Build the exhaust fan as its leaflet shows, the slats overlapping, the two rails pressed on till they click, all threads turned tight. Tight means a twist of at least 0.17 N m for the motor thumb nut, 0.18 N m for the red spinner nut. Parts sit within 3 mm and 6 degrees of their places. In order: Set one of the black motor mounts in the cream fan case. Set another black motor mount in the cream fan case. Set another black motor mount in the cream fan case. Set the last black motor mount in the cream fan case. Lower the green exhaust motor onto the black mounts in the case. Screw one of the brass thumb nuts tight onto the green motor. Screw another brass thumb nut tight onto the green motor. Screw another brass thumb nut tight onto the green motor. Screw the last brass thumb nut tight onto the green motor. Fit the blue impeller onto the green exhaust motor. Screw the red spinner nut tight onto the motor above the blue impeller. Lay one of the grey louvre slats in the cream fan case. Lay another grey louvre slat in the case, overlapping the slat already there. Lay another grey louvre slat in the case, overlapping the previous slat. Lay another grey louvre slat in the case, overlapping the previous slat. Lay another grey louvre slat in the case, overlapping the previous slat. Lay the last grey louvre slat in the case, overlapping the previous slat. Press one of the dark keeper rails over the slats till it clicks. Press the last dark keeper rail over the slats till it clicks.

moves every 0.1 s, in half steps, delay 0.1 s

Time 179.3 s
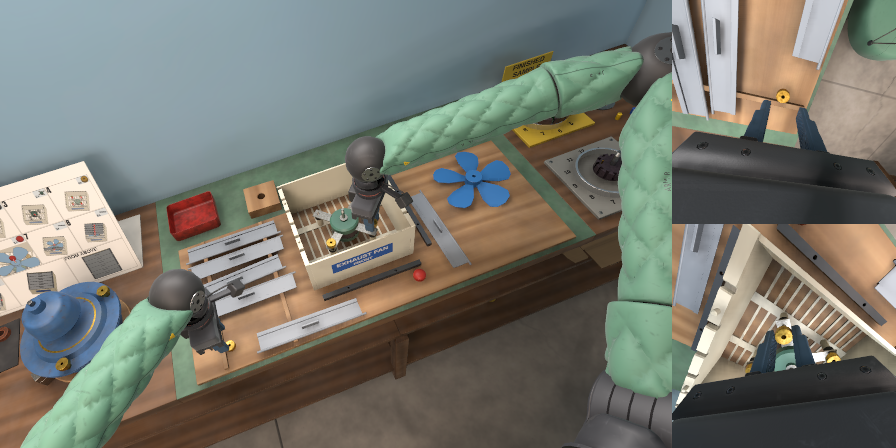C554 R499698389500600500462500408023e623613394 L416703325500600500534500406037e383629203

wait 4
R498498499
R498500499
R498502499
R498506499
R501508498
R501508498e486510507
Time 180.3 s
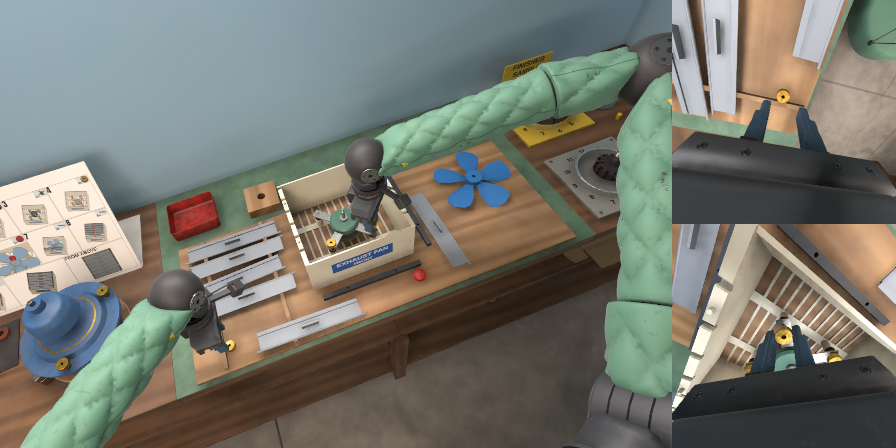C554 R499700390500600500462500408023e622613395 L416703325500600500534500406037e383629203

R502506496e486510507
R502506496e484506506
R499508497e484504506
R499510497
R501508498
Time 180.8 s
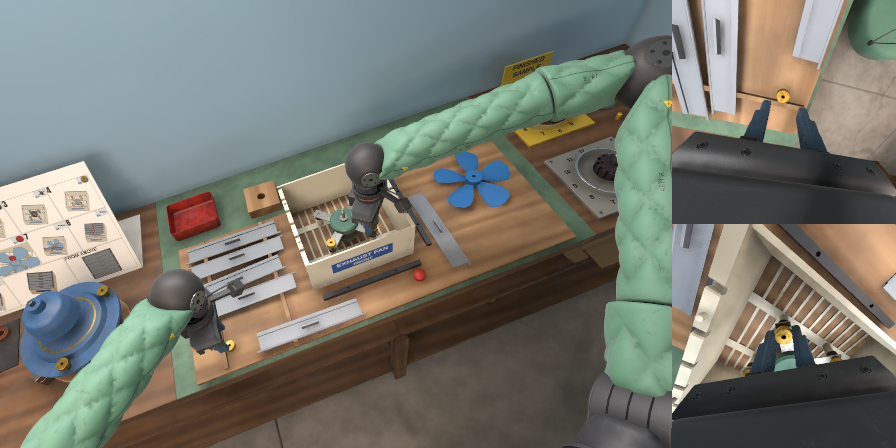C554 R499703390500600500462500408023e621614395 L416703324500600500534500406037e383629203

R501496498
hold
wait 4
R501496498502502501500
R501496498503514499500
R501496498501534498500
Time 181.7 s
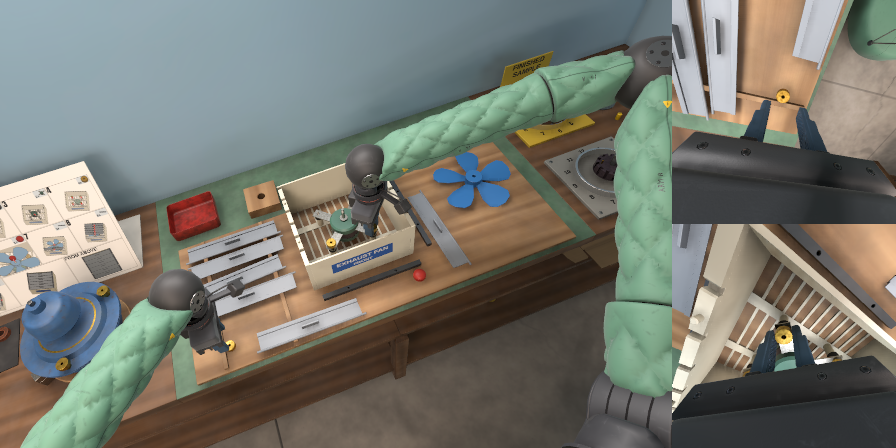C554 R499703390500600500460500408023e621615395 L416703325500600500534500406037e383629203

R501496498500566500500
R501496498502594501500e481486498
R501496498502608501500
R501496498502610501500
R499496497502608501500e478478494
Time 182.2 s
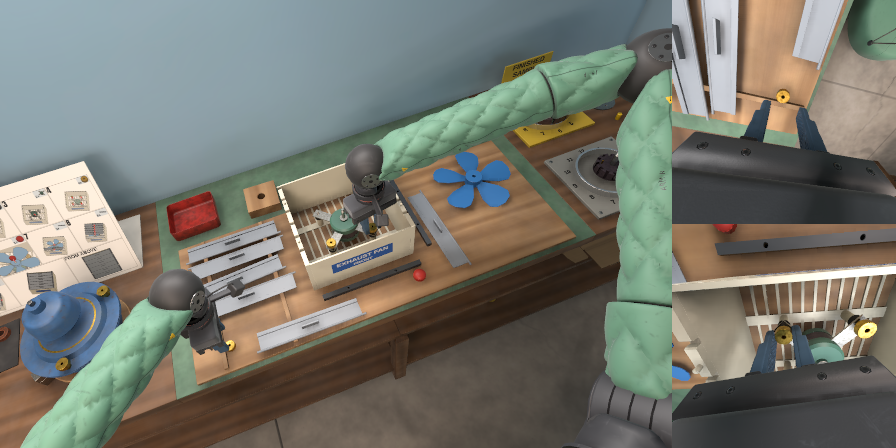C554 R499703390500600500408500461023e620611394 L416703325500600500534500406037e383629203

R499496497502608501500
R499496497502610501500
R499496497502612501500e477474494
R499496497501610503500
R499496497501608503500
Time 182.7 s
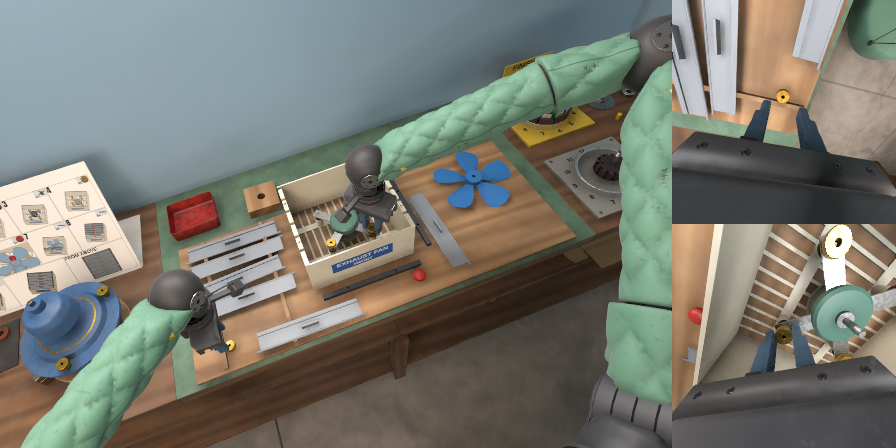C554 R499703390501600501419500559023e618603391 L416703325500600500534500406037e383629203

R497496497502610501500
R497496497502612501500e473466487
R496496498501610503500
R496496498503610503500
R498496499504610502500
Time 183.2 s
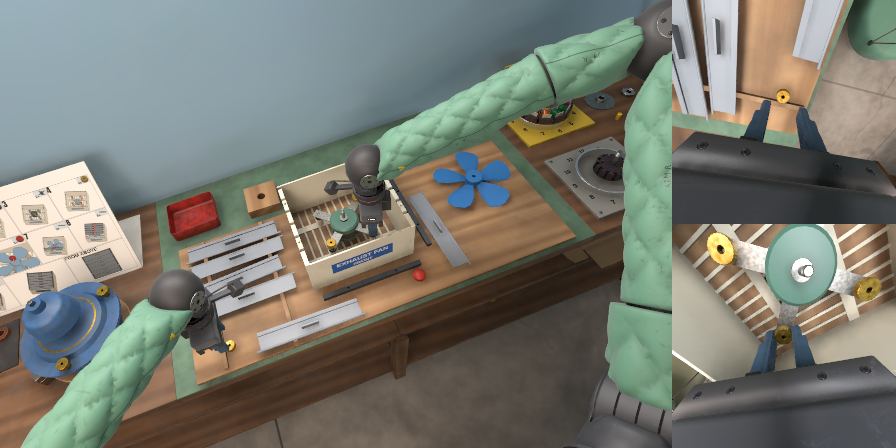C554 R499703390501600500509500600022e614594387 L416703325500600500534500406037e383629203

R498496499502610501500
R498496499502608501500e461462480
R498496499502612501500
R498496499502610501500
R498496499504610502500
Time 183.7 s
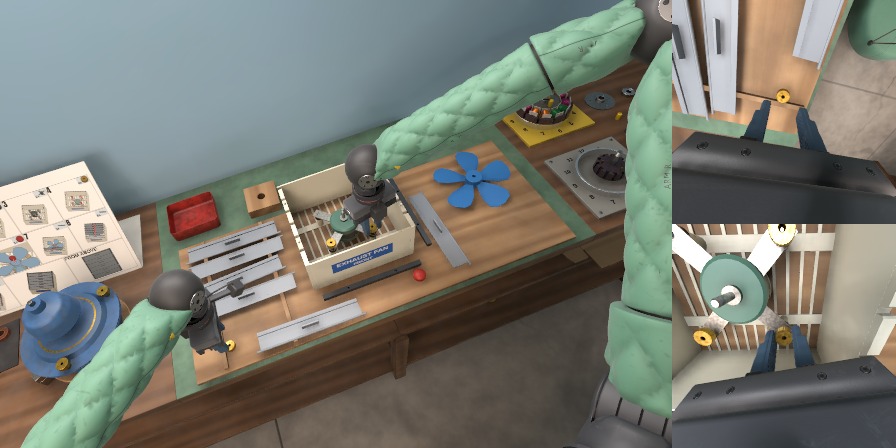C554 R499703390501600500590499543022e607582380 L416703325500600500534500406037e383629203

R498496499504608502500
R498494499502610501500
R498494499502610501500e443462467
R498494499502610501500e463484485
R498494499502610501500e478500499
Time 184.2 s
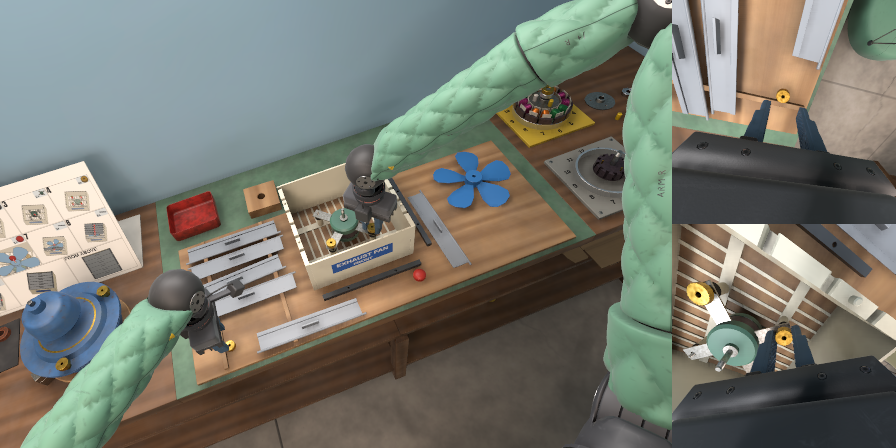C554 R499703390501600501583500445022e595567368 L416703324500600500534500406037e383629203

R498494499502602501500e484506506
R498494499502564501500
R498494499502522501500
hold
hold
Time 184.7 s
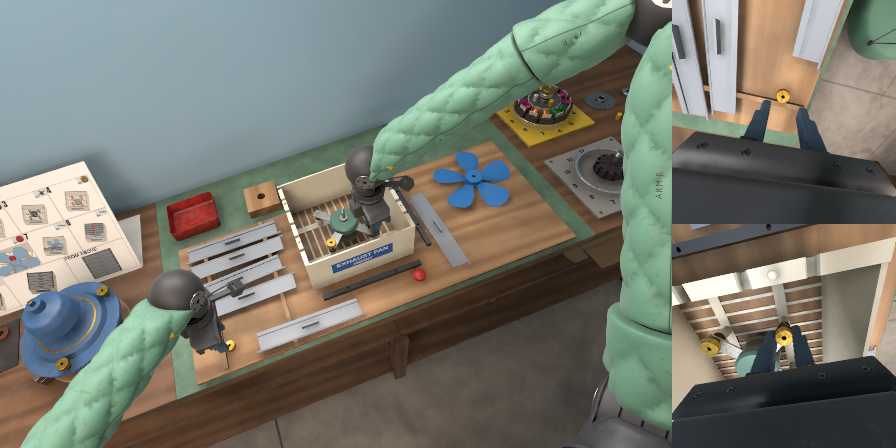C554 R499703390501600500538500407022e593566367 L416703324500600500534500406037e383629203

R501496498500500500500
hold
hold
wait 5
R501496498500496500510
R501496498502482501509e508530530
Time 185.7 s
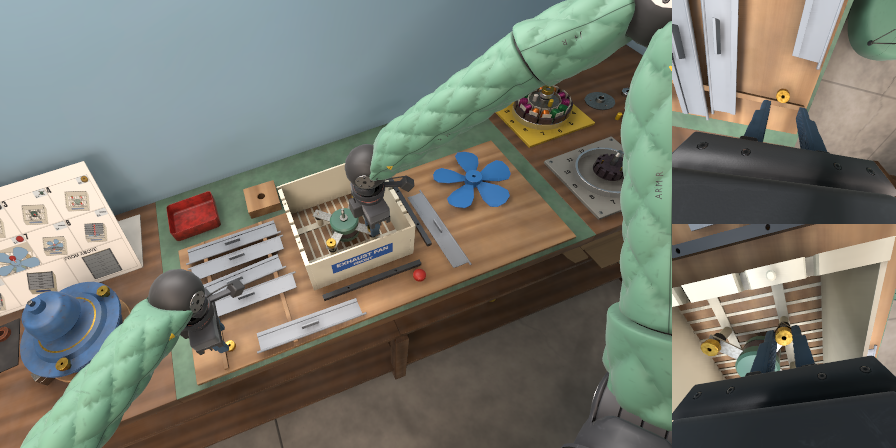C554 R499703390501600500537500407022e593566367 L416703324500600500534500406037e383629203

R498496499502464501500e528552548
R500496500500432500500
R501498498500402500500
R500498496500390500500e530568554
R500498496500388500500
